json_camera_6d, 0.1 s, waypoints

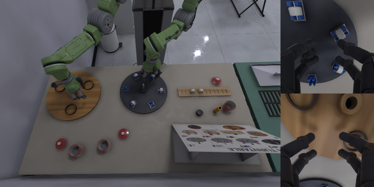R -341 -6 779, 3 43 90, -28 -86 42, 43, tips 18 -30 147, 18 30 147, -18 29 146, -18 -30 146. L 60 -104 812, 1 43 90, 93 -32 15, 35, tips 18 25 147, 18 -25 147, -18 -24 147, -18 25 147. Base. Camera 774, -3 -43 -90
{"right": {"position": [-0.341, -0.006, 0.779], "rotation": [-0.958, 0.269, -0.094, -0.283, -0.861, 0.423], "gripper": 0.043, "thumb": [0.018, -0.030, 0.147], "index": [0.018, 0.030, 0.147], "middle": [-0.018, 0.029, 0.146], "ring": [-0.018, -0.030, 0.146]}, "left": {"position": [0.060, -0.104, 0.812], "rotation": [-0.358, -0.840, 0.408, 0.934, -0.324, 0.151], "gripper": 0.035, "thumb": [0.018, 0.025, 0.147], "index": [0.018, -0.025, 0.147], "middle": [-0.018, -0.024, 0.147], "ring": [-0.018, 0.025, 0.147]}, "base": [0.000, 0.000, 0.000]}

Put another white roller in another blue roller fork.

{"right": {"position": [-0.340, -0.006, 0.778], "rotation": [-0.956, 0.276, -0.100, -0.292, -0.858, 0.423], "gripper": 0.044, "thumb": [0.018, -0.030, 0.147], "index": [0.018, 0.030, 0.147], "middle": [-0.018, 0.028, 0.146], "ring": [-0.018, -0.029, 0.146]}, "left": {"position": [0.220, -0.061, 0.786], "rotation": [-0.179, -0.890, 0.420, 0.983, -0.148, 0.106], "gripper": 0.035, "thumb": [0.018, 0.025, 0.147], "index": [0.018, -0.025, 0.146], "middle": [-0.018, -0.025, 0.147], "ring": [-0.018, 0.024, 0.147]}, "base": [0.000, 0.000, 0.000]}
